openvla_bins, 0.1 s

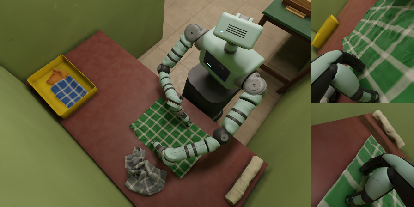R 190 118 1222, -1 40 91, 72 64 -27, 56, tips 13 5 105, 18 73 105, 3 73 105. L 17 280 1148, -1 41 91, 72 64 -28, 56, tips 12 -5 104, 18 -73 105, 4 -74 105. Base. Camera 1178, 1 -40 -91

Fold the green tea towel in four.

128 128 129 128 128 128 177 128 128 128 128 128 128 128 128 128 128 128 128 128 128 128 177 128 128 128 128 128 128 128 128 128 128 128 128
